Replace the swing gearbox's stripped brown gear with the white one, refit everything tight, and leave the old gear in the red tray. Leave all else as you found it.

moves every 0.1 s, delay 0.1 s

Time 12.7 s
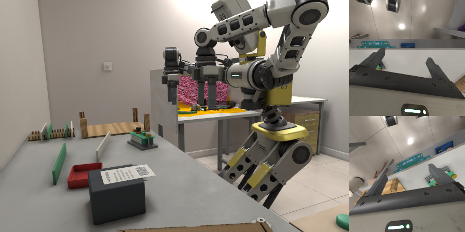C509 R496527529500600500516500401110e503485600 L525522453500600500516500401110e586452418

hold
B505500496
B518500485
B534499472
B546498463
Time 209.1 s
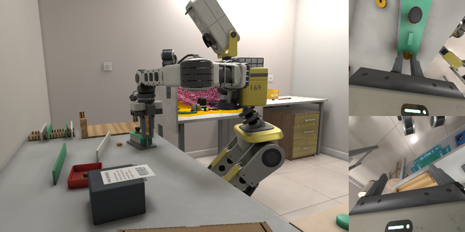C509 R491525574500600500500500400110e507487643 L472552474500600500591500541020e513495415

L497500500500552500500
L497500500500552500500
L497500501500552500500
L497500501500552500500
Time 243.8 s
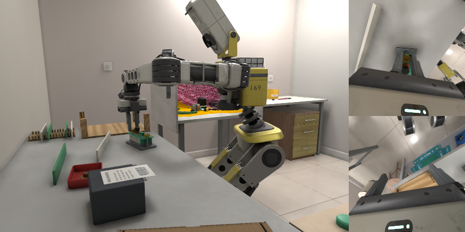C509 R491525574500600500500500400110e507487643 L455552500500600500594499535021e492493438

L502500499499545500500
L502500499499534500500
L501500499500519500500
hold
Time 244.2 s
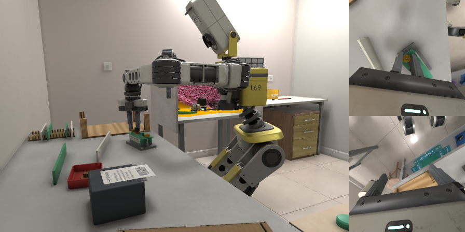C509 R491525574500600500500500400110e507487643 L456552499500600499595500469020e492494438

hold
L499500500500480500510
L498500500500461500508e499496502
L498500500500454500500
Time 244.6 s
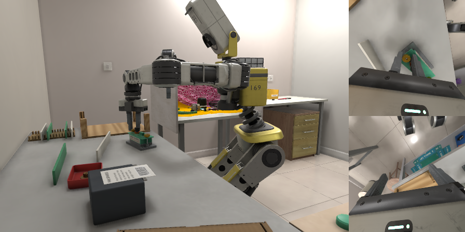C509 R491525574500600500500500400110e507487643 L456552499500600500597500475030e492494437

L498500500500454500500
L498501500500453500500
L498500500500454500500
L499500499500460500500
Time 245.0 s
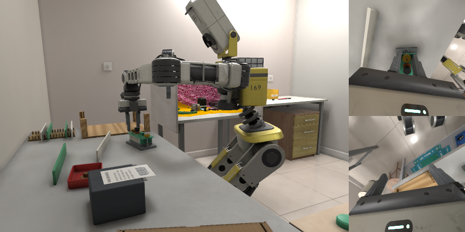C509 R491525574500600500500500400110e507487643 L455552499500600500590500543028e492493438

L499500499500472500472
L500500500500502500500
L501500501500531500500
L502500501500544500500e500499500
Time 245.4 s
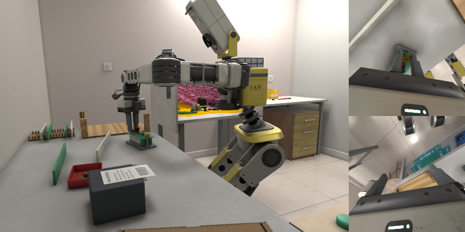C509 R491525574500600500500500400110e507487643 L454552499501600500571500570021e492493438

L502500501500547500500
L502500500500547500500
L502500500500546500500
L502500500500540500500
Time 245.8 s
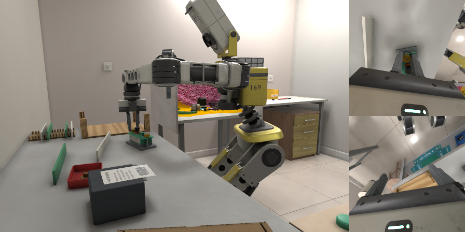C509 R491525574500600500500500400110e507487643 L455552499501600500600500510021e492493438

L502500500500528500510
L500500500500498500507
L499500500500469500500e501496499
L498500500500456500500
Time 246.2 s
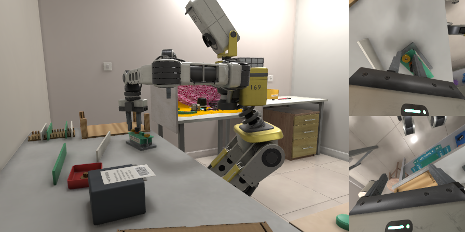C509 R491525574500600500500500400110e507487643 L456552499500600499597499476028e492494438

L497500500500454500500
L498500500500453500500
L498500499500454500500
L498500499500460500500
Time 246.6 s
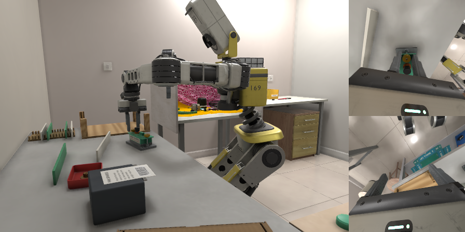C509 R491525574500600500500500400110e507487643 L455552499501600500591499542028e492493438

L499500499500472500472
L501500500500502500500
L501500501500531500500
L502500501500544500500
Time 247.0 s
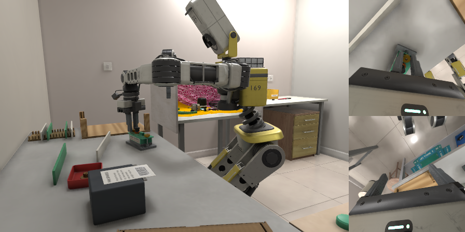C509 R491525574500600500500500400110e507487643 L454552499501600500571499570020e492493438

L502500501500547500500e500499500
L503500500500547500500
L503500500500545500500
L502500499500539500500
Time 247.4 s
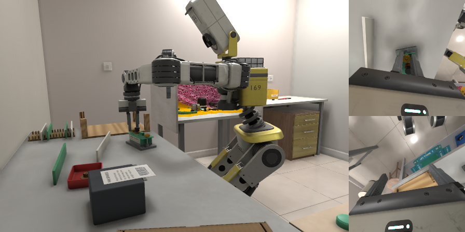C509 R491525574500600500500500400110e507487643 L455552499501600500600499510020e492493438

L502500499500532500500
L501500499500518500500
L501500500500506500500
hold
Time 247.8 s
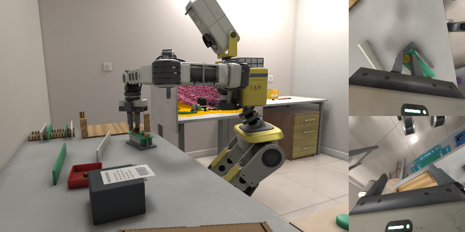C509 R491525574500600500500500400110e507487643 L456552499501600500593499464020e492494438

hold
L499500499500476500510
L498500499500453500509e501496499
L497500499500444501500
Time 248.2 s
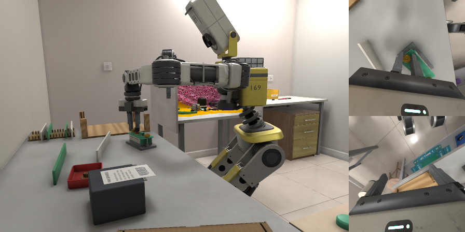C509 R491525574500600500500500400110e507487643 L456552499501600500597499476030e492494438

L497499500500444501500
L498500500500444500500
L498500499500444500500
L498500498500444500500
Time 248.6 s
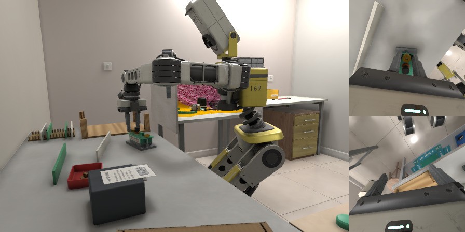C509 R491525574500600500500500400110e507487643 L454552499500600500583500556029e492493438

L498500497500446500500e501495499
L499500498500455500500
L499500499500467500471
L500500499500482500500
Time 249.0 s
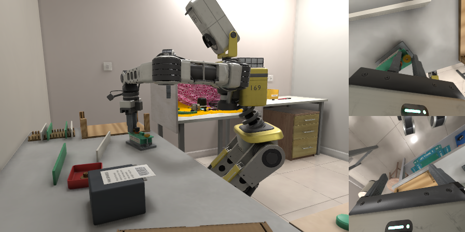C509 R491525574500600500500500400110e507487643 L454552498500600500520500598029e492492437

L500500499500494500500
L500500499500499500500
L500501500
L500504500
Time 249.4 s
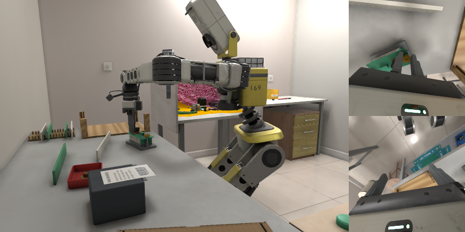C509 R491525574500600500500500400110e507487643 L454552498500600500504500600021e492492437

L500507500500502500500
L500507500500512500500
L501507500500522500500
L501507501500527500500
L501507501500527500500
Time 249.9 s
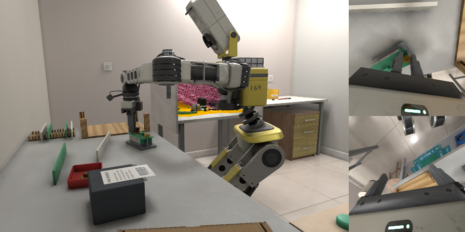C509 R491525574500600500500500400110e507487643 L454553498500600500520500598020e492492437

L501507500500517499500
L501507500500507499500
hold
hold
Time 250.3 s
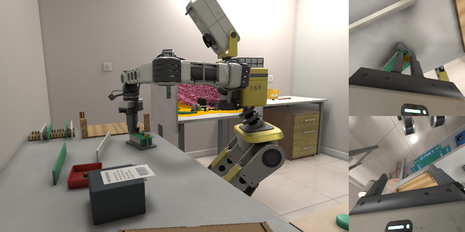C509 R491525574500600500500500400110e507487643 L454553499500600501544500590020e492493438

L501507500500512500500
L502507500500523500500
L502507500500528499500
L502507500499527499500
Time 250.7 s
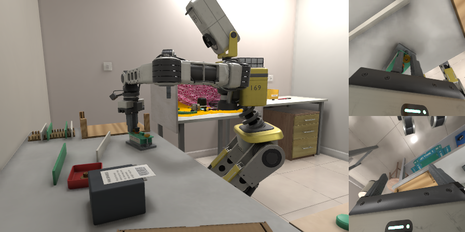C509 R491525574500600500500500400110e507487643 L454553499500600501558500581020e492493437

L502507500499517499500
hold
L501507499500502500500
hold
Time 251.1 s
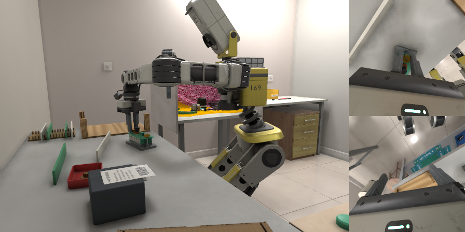C509 R491525574500600500500500400110e507487643 L454553499500600500576500565020e492493438

hold
L502507499500512499500
L502507500499524499500
L503507499499528499500
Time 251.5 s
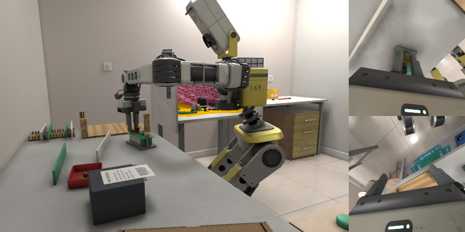C509 R491525574500600500500500400110e507487643 L454553499500600501581500559020e492493438

L503507499500526499500
L502507499500517499500
hold
hold
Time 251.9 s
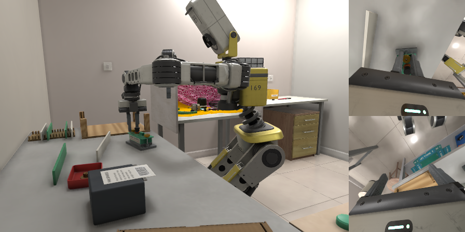C509 R491525574500600500500500400110e507487643 L455553499500600500596500529020e492494438

L502507499500506499500
L502507498500511499500
L502507498499512499500
L502507498499511499500
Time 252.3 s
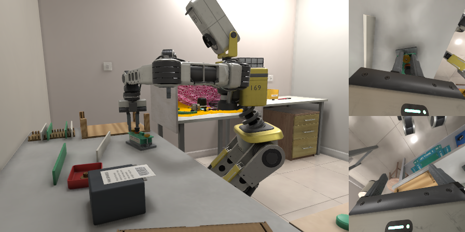C509 R491525574500600500500500400110e507487643 L455553499500600500598500520020e492494438

L502507498500507499500
hold
hold
L502506498499506499500e500499500
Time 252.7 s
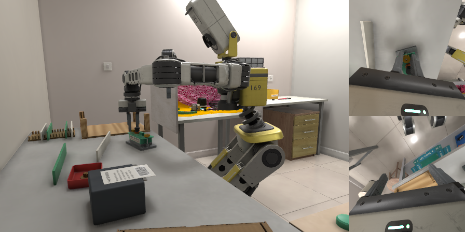C509 R491525574500600500500500400110e507487643 L455553499500600501599500511020e492494437

L502506497499511499500e500499500
L502506497499512500500e500501500
L502506497499511500500e500502500
L502506497499507499500
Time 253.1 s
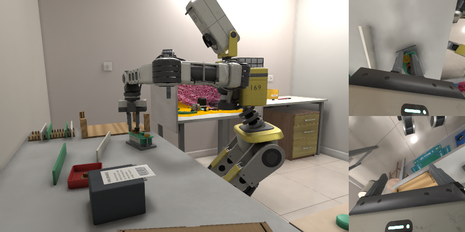C509 R491525575500600500500500400110e507487643 L455553499500600500600500499020e492493437

L502506497499503499500
hold
hold
L502503497
L502500496
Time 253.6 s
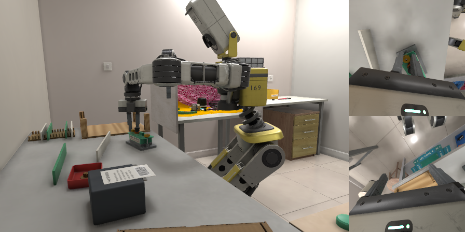C509 R491525575500600500500500400110e507487643 L455553499499600501600501493020e492493437

L501499497
L500499498500497499510
L499499499500481500509
L499500500500464500500
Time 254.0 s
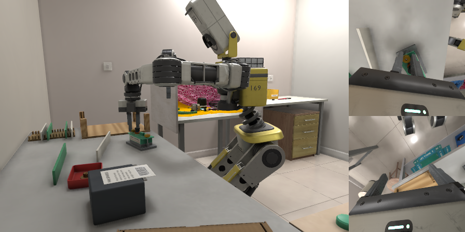C509 R491525574500600500500500400110e507487643 L455553499500600500600500495030e493493437

L498500500500456500500
L498500499500455499500
L498500499500454499500
L499500499500454500500e500497500
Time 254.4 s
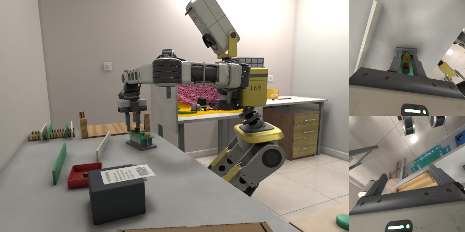C509 R491525574500600500500500400110e507487643 L455552498500600500585500552029e493493437

L499500499500454500500
L499500498500455500500
L499501498500461500500
L500500499500469500471
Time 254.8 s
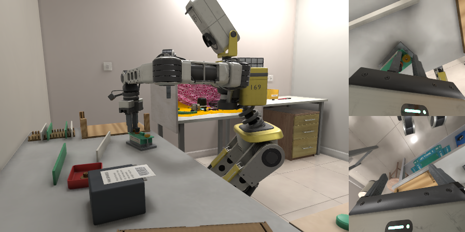C509 R491525574500600500500500400110e507487643 L454552498500600501533499594029e493493437

L500500500500482500500
hold
L500500500
L500501500
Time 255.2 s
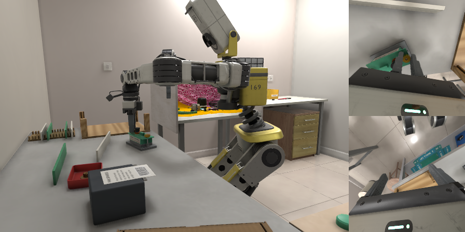C509 R491525574500600500500500400110e507487643 L454552497500600501504499600020e493493436

L500504500
L500507500500502500500
L500508501500512500500
L500508501500523500500
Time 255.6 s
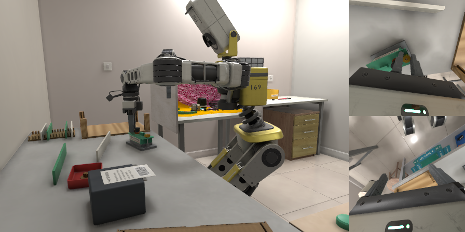C509 R491525574500600500500500400110e507487643 L454552497500600501504499600020e493493436

L501508501500528500500e499499502
L501508501500527500500e499499502
L501508501500517500500e500503500
hold
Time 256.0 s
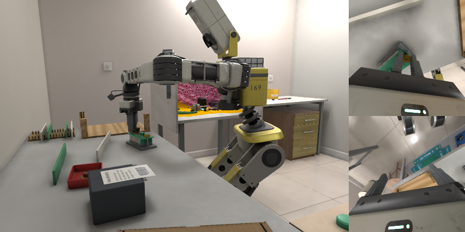C509 R491525574500600500500500400110e507487643 L454552498500600500539500592020e493492437

hold
L500507500500502499500
hold
hold
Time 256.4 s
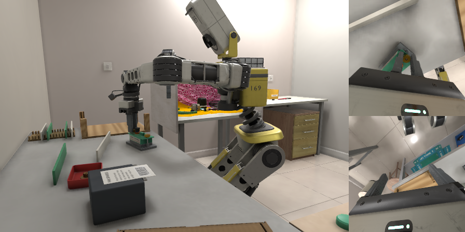C509 R491525574500600500500500400110e507487643 L454552498500600500543500590020e493492437

L501507500500506500500
L501507499500511500500
L501507499500513500500
L501507499500512500500
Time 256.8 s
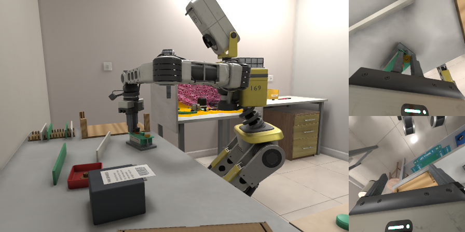C509 R491525574500600500500500400110e507487643 L454552498500600501549500587020e493492437

L501507499499508499500
L501507499499505499500
hold
L501507499500502500500
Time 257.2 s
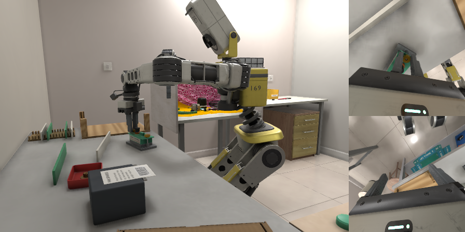C509 R491525574500600500500500400110e507487643 L454552498500600500558500582020e493492437

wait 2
L501504499
L502501499500502499500
L502500499500510499500
L502500499500516500500
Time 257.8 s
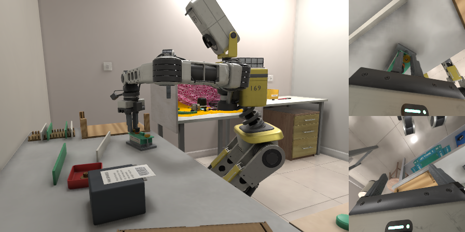C509 R491525574500600500500500400110e507487643 L454552498500600500559500581020e493492437

L501503500500512500500
L500506500500506500500
L500507500500506500500
L500507500500510500500
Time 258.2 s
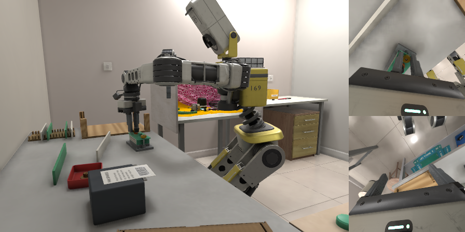C509 R491525574500600500500500400110e507487643 L455552498500600500571500571020e493493437

L500507500500513500500
L500507500500513500500
L500507500
L500507500500504500500
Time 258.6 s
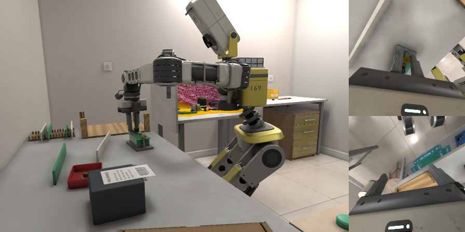C509 R491525574500600500500500400110e507487643 L455553498500600500580499560020e493493437

hold
hold
L500503499
L500500499
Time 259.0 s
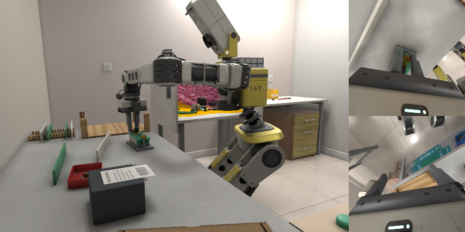C509 R491525574500600500500500400110e507487643 L455553498500600500582500558020e493493437

hold
L500500500499501500510
L500500500499501500508
hold
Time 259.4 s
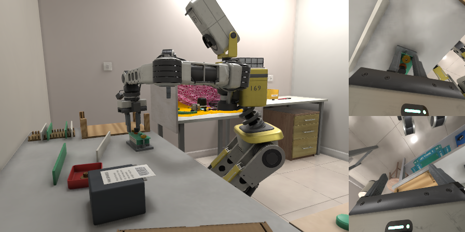C509 R491525574500600500500500400110e507487643 L455553498500600500582500557029e493493437

L500499499500500500500
hold
L500494500
L501489499500498500500
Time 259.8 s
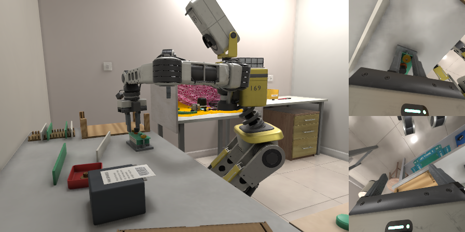C509 R491525574500600500500500400110e507487643 L455552498500600500582500557028e493493437

L504485493500487500500
L508484486500474500500
L512489479500463500500
L514496475500455500500e518495477
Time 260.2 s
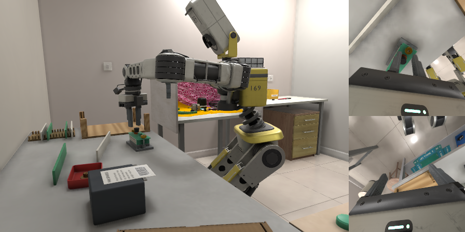C509 R491525574500600500500500400110e507487643 L457546494500600500564500577028e495490434

L515500473500451500500e521496475
L515500473500450500500e522498476
L515501473500450499500e522500478
L515501473500451499500
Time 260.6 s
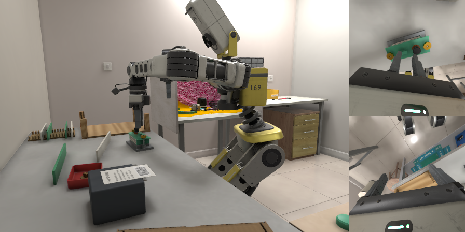C509 R491525574500600500500500400110e507487643 L464545482500600501496499600028e504489423

L514500475500455500500
L512500479500462500500
L507500488500478500500
L502500496499492499500
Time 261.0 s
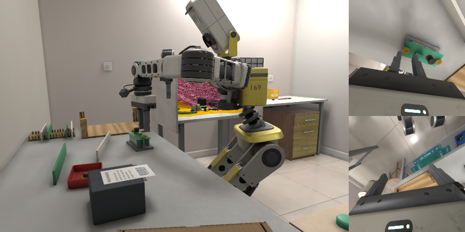C509 R491525574500600500500500400110e507487643 L470545472500600501440499580028e514490415

hold
L500500501500500500500
hold
hold
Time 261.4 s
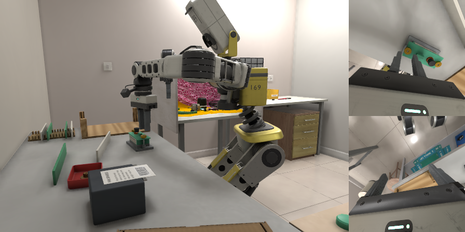C509 R491525574500600500500500400110e507487643 L470545472500600500437500578028e514490415

hold
hold
L500501500
hold
L500501500
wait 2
L500507501
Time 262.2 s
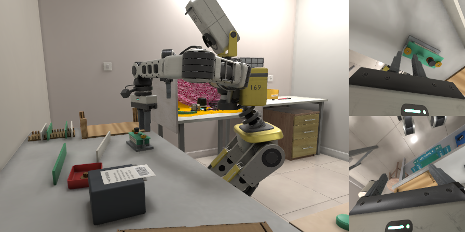C509 R491525574500600500500500400110e507487643 L470546472500600500437500578028e514490415

L499514502
L499516501
L500514500
L500508500
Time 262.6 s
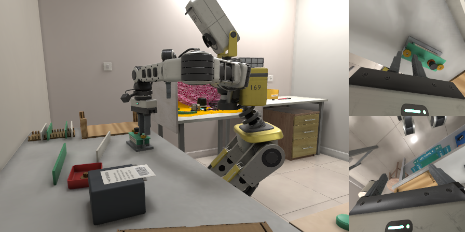C509 R491525574500600500500500400110e507487643 L470550472500600500437500578028e513492415

L500503500
hold
L500500500500500500472
hold
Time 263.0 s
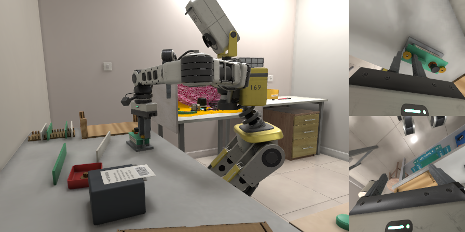C509 R491525574500600500500500400110e507487643 L470553472500600500437500578028e513492415

hold
L500500500
hold
hold
L500500499500523500500
